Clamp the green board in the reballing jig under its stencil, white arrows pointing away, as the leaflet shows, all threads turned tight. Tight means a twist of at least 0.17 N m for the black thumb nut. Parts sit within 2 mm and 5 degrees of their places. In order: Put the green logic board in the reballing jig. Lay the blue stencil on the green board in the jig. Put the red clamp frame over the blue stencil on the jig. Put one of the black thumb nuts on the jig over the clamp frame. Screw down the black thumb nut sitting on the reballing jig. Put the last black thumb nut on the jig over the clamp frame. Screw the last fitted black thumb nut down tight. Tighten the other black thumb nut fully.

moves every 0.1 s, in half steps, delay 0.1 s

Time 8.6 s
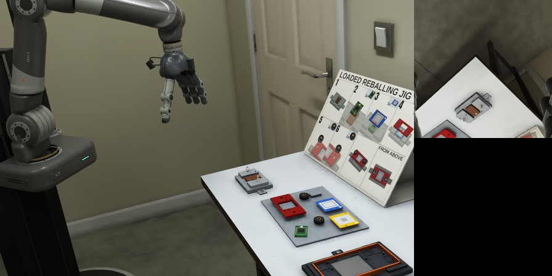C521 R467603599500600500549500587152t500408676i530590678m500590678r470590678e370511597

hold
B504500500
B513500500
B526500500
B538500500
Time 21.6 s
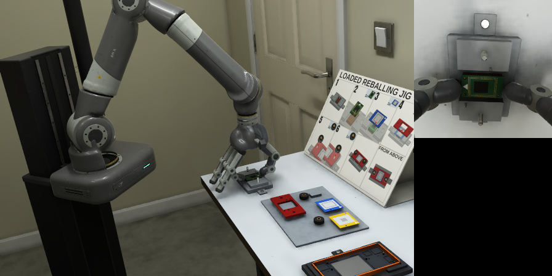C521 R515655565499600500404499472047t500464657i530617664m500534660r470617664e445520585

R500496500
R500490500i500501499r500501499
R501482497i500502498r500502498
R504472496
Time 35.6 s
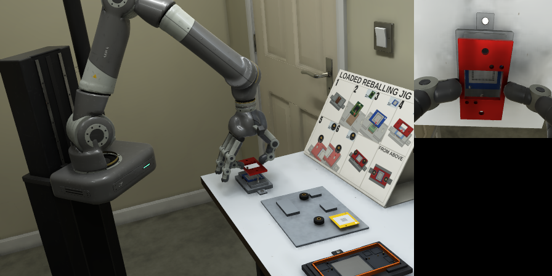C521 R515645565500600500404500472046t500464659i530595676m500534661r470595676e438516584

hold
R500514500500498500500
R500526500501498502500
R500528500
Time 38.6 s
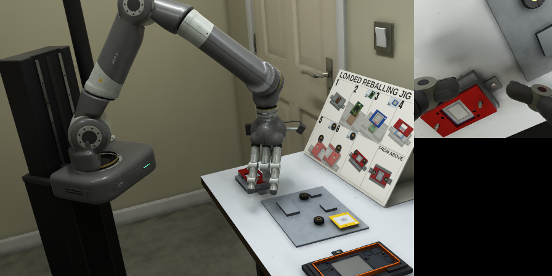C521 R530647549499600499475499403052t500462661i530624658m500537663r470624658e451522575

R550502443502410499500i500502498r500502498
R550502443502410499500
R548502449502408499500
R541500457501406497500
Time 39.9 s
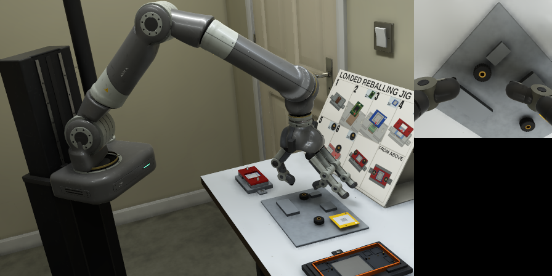C521 R547648530500600500581500442049t500463660i530623659m500535662r470623659e464532556

R499524498t500501499i500501499m500498498r500501499
R499524498t500495500i500503498m500498500r500502498
R500518500t500502500m500498500
R500512500i500502498m500497500
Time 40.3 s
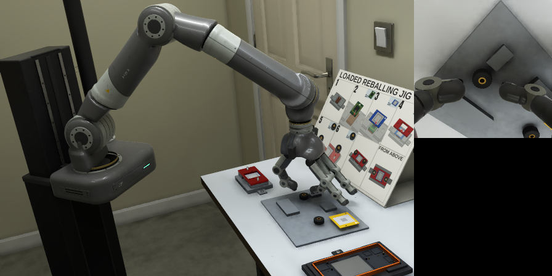C521 R547652530500600500581500442037t500468658i530622660m500528660r470621660e465534555

R500510500t500506499i500496503m500497499r500500499
R500510500t500501500i500501499m500499500r500503497
R500508500t500501499i500498501m500497499r500502498
R500506500t500501500i500503497m500499500r500506495
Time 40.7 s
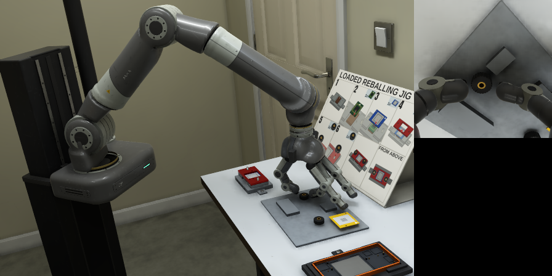C521 R547655530500600500581500442030t500472658i530622659m500525660r470619662e466535555

Rt500501500i500501499m500498500
Rt500501500i500498502m500498500r500502498
Ri500501499m500499500r500503497
Rt500502500m500501501
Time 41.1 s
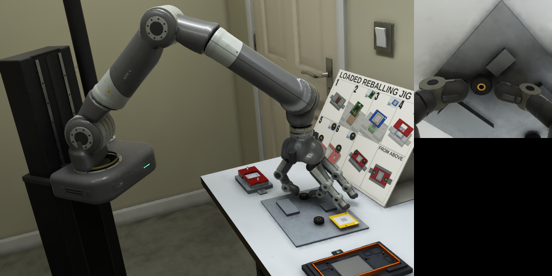C521 R547656530500600500581500442027t500472658i530622659m500522659r470622659e467535555

Rt500503500m500498501
R498502501t500512500m500496501
Rt500511500m500495500
Rt500504500m500495500
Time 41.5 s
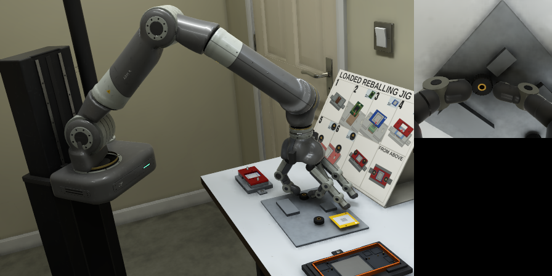C521 R547656530500600500581500442019t500478658i530624657m500520660r470625657e467535555

Rt500498499m500498499
Rt500498498i500498502m500495497r500495504
Ri500497503r500493506
Rt500501499i500495504m500496499r500493506
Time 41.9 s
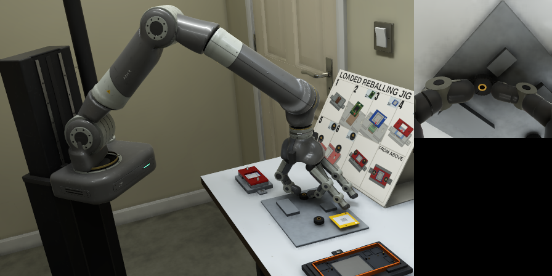C521 R547656530500600500581500442017t500478658i530624657m500518660r470623658e467535555

Ri500494505m500498500r500493506
Ri500494505r500493505
Rt500502499i500495504
Ri500494504
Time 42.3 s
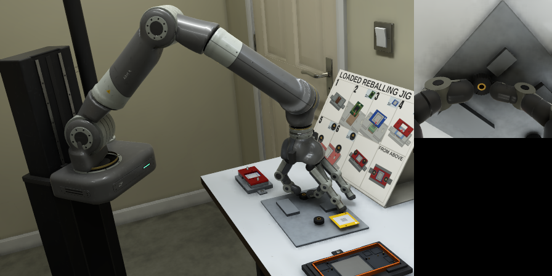C521 R547656530500600500581500442017t500478658i530617663m500518660r470614666e467535555

R500498500i500494504r500498502
R500492500
R500482500500498500500
R496466502500490500500i500499501r500500499
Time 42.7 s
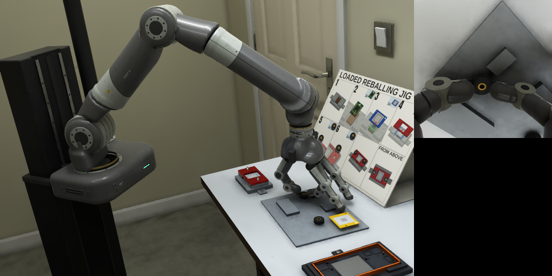C521 R547655530500600500581500442017t500478657i530611667m500518660r470612667e466535555

R492452506500476500500r500502498
R486448516500448500500
R479452529500420500500r500499501
R471464540500402500500
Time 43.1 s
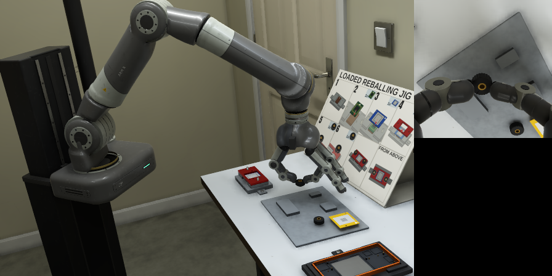C521 R545645533500600500595500468017t500478657i530611667m500518660r470613666e461530555

R463478546500394500500
R460492549500390500500
R459498552501388502500
R457500553499388503500
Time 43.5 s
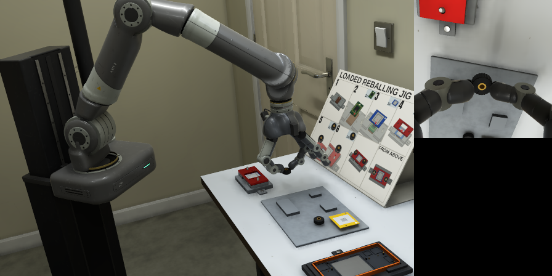C521 R538641542501600500592499538017t500478657i530611667m500518660r470611668e452523554

R457500553498388501500
R458500555500388500500
R459500552501390502500
R459500552501390502500
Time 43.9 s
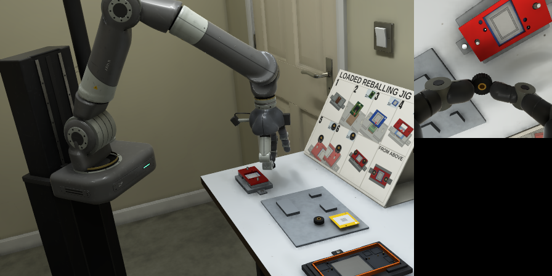C521 R527641555501600500520500598017t500478657i530611667m500518660r470610668e444519554

R459500552501388502500
R457498553500388500500
R459500552500390500500
R464500545500394500500
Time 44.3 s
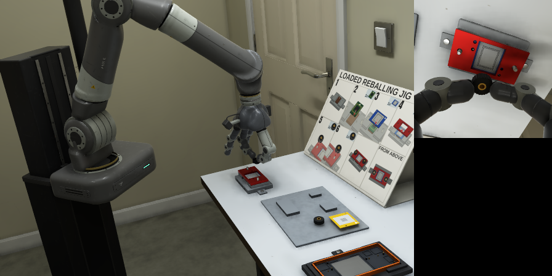C521 R518641567501600500439501579017t500478657i530611667m500518660r470610668e438516554

R472500537501400502500
R480500526501424502500
R488500515501452502500
R495500507500476500500
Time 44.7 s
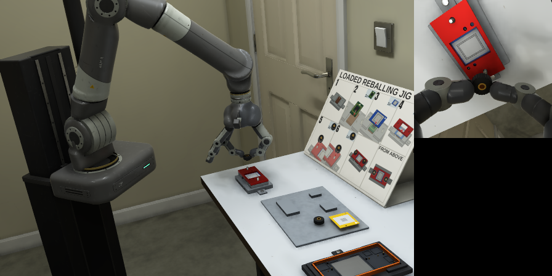C521 R512641574500600500403500525017t500478657i530611667m500518660r470610668e434514554

hold
hold
R500510500
R500522500
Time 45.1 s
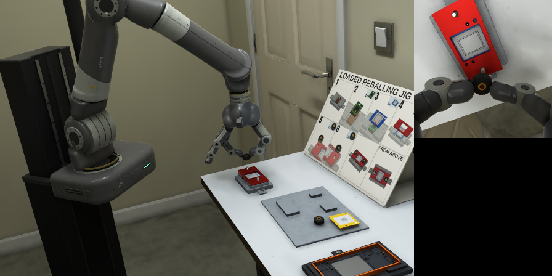C521 R512641575501600500402501519017t500478657i530611667m500518660r470610668e434514554

R500528500
R498526501
R498524501
R500518500
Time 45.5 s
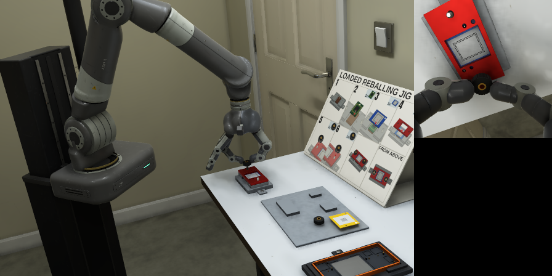C521 R512647575500600500402500519017t500478657i530611667m500518660r470610668e437516553

R500510500
Rm500497499
hold
Rt500502500
R500502500500504500500i500499501
R500502500500524500500i500497502m500496499r500499501
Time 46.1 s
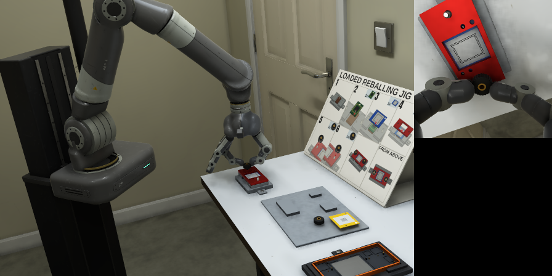C521 R512648575500600500402500519016t500478657i530611667m500518659r470610668e439516552

R500500500500548500500t500503499i500495503r500498501
R500500500500576500500i500495503
R500500500500596500500i500495503
R500500500502604499500r500497502
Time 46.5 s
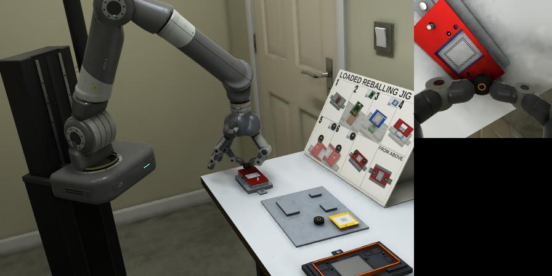C521 R512648575500600500410500543016t500478658i530607670m500517660r470609669e438516555

R502500499502606499500r500496502
R502500499501604502500
R500500500501602502500
R500500500500602500500i500499501r500498501
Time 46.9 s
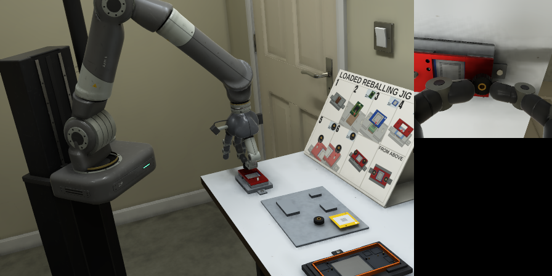C521 R512648575500600500477500597016t500479658i530604672m500518660r470605671e438515559

R500500500500600500500
R502500499500600500500
R502500499500600500500
R502500499500600500500
